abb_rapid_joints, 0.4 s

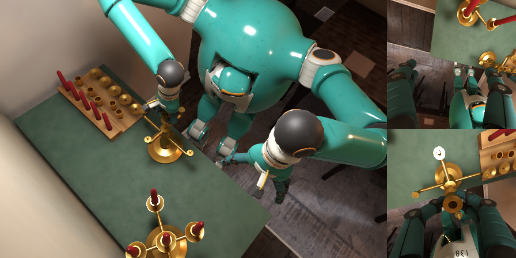R joints 133 58 -106 120 -66 70 11, 377 -113 261, -2 -6 -100, -39 -92 7, 14, tips 0 -17 145, 12 15 147, -12 14 147. L joints 114 63 -59 84 -74 115 -37, 489 208 442, 0 0 -100, 0 -100 0, 126, tips 0 75 145, 12 -74 147, -12 -74 147. Torso joints 457. Base. Camera 746 138 1014, -44 -17 -88, -52 85 10
T_ROB_R: MoveAbsJ [132.9,58.1,-106.2,119.8,-65.7,69.9,10.8], vmax, fine, tool0;
T_ROB_R: g_MoveTo 13.5;
T_ROB_R: Set_thumb [0.0,-16.5,144.7];
T_ROB_R: Set_index [11.5,14.6,146.8];
T_ROB_R: Set_middle [-11.5,13.6,146.7];
T_ROB_L: MoveAbsJ [113.6,62.5,-59.3,84.0,-73.5,115.0,-37.1], vmax, fine, tool0;
T_ROB_L: g_MoveTo 126.1;
T_ROB_L: Set_thumb [0.0,75.1,145.4];
T_ROB_L: Set_index [11.5,-74.1,146.5];
T_ROB_L: Set_middle [-11.5,-74.1,146.5];
Set_torso [456.9];
Set_base [0.0,0.0,0.0];

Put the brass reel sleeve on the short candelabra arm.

T_ROB_R: MoveAbsJ [131.0,56.8,-108.0,120.7,-68.9,67.0,12.5], vmax, fine, tool0;
T_ROB_R: g_MoveTo 0.0;
T_ROB_R: Set_thumb [0.0,-5.1,140.4];
T_ROB_R: Set_index [11.5,5.1,143.4];
T_ROB_R: Set_middle [-11.5,5.0,143.5];
Set_base [0.1,-0.1,0.0];
